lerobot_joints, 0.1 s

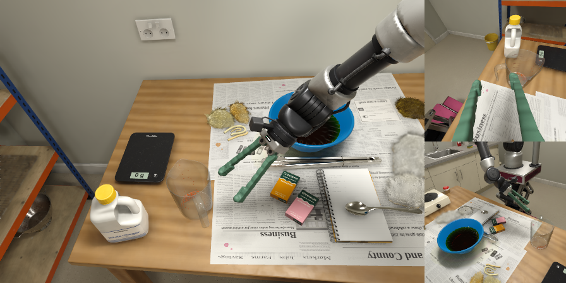R joints 3 54 34 109 38 34 44, 407 355 193, -34 66 -67, 86 51 6, 66. Torso joints 273. Camera -2 289 807, 65 16 -74, 11 -99 -11
{"j1.pos": 3.1, "j2.pos": 53.8, "j3.pos": 34.2, "j4.pos": 109.1, "j5.pos": 37.6, "j6.pos": 34.4, "j7.pos": 44.1, "grip.pos": 69, "t1.pos": 272.9}

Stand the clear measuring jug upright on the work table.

{"done": true}
